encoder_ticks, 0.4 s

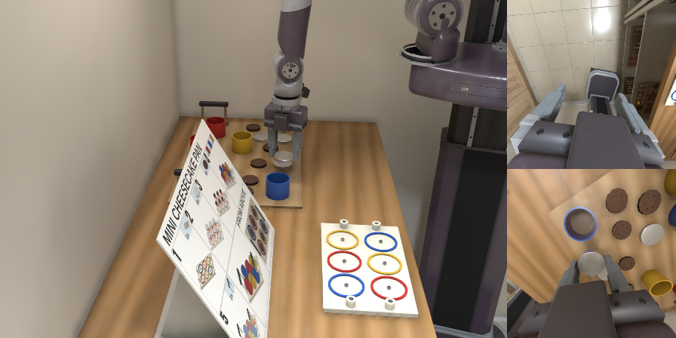R joints 66 39 30 105 -1 5 -63, 192 -487 947, 0 -1 -100, -4 -100 1, 50. L joints 4 26 18 103 0 33 -4, 441 211 1093, 0 0 -100, 0 -100 0, 94. Torso joints 867. Base. Camera 1437 -150 1594, -84 -28 -47, -32 95 0
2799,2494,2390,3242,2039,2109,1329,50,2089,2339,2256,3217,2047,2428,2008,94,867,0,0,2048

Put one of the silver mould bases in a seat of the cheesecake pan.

2628,2456,2379,3268,2047,2138,1491,44,2088,2339,2256,3217,2047,2429,2008,94,867,0,0,2048
